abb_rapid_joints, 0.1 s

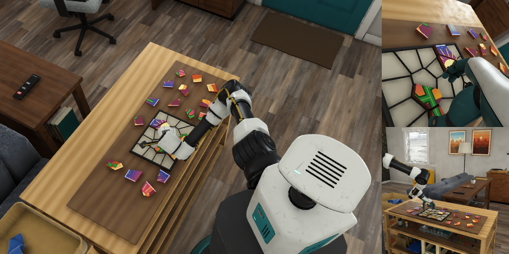R joints -46 61 104 15 -75 133, 165 -585 78, 0 -1 -100, -20 -98 1, 72, tips 15 3 125, 24 90 125, 7 90 125, -10 40 66, -22 39 59. Torso joints 450. Base. Camera 359 170 1428, -21 -50 -84, -93 37 2
MoveAbsJ [-46.1,60.6,104.3,15.4,-74.9,133.5], vmax, fine, tool0;
g_MoveTo 71.7;
Set_thumb [15.2,3.3,124.5];
Set_index [23.9,89.8,125.2];
Set_middle [6.6,90.2,125.4];
Set_ring [-10.2,40.2,65.7];
Set_little [-21.6,38.9,59.3];
Set_torso [449.5];
Set_base [0.0,0.0,0.0];

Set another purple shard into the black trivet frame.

MoveAbsJ [-47.9,56.8,108.2,5.2,-70.9,124.7], vmax, fine, tool0;
g_MoveTo 71.8;
Set_thumb [15.3,2.7,124.7];
Set_middle [6.6,90.4,125.5];
Set_ring [-10.3,40.2,65.8];
Set_little [-21.4,38.7,59.5];
Set_base [-0.1,0.0,0.0];
